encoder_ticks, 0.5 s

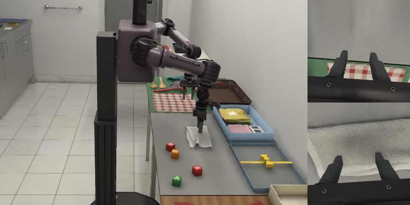R joints 78 9 -112 87 -65 -11 -8, 406 4 854, 1 0 -100, -8 -100 0, 60. L joints 93 61 -115 121 -70 -10 57, 371 251 943, 0 0 -100, -100 0 0, 40. Torso joints 827. Base. Camera 14 -1778 1705, 7 93 -37, 100 -6 4
2933,2154,777,3035,1303,1920,1959,60,3108,2746,737,3423,1256,1929,2702,40,827,0,0,2048

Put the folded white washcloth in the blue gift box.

2896,2134,752,2976,1344,1918,1908,60,3108,2746,737,3423,1256,1930,2701,40,827,0,0,2048
